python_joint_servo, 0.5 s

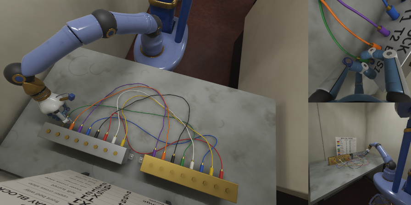R joints 21 50 -17 50 38 78 -36, 667 -208 46, 29 30 -91, 96 -9 28, 20, tips 0 28 99, 12 3 130, -12 4 130. Torso joints 397. Base. Camera 701 199 676, -34 -9 -94, -30 96 2
arm.servo_j([0.365, 0.870, -0.290, 0.876, 0.662, 1.358, -0.624])
arm.gripper.move(0.020)
arm.move_thumb(0.000, 0.028, 0.099)
arm.move_index(0.012, 0.003, 0.130)
arm.move_middle(-0.012, 0.004, 0.130)
torso.move(0.397)
base.move(0.000, 0.000, 0.000)

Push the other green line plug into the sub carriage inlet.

arm.servo_j([0.366, 0.858, -0.280, 0.913, 0.682, 1.297, -0.647])
arm.gripper.move(0.004)
arm.move_index(0.003, 0.003, 0.124)
arm.move_middle(-0.002, 0.002, 0.124)
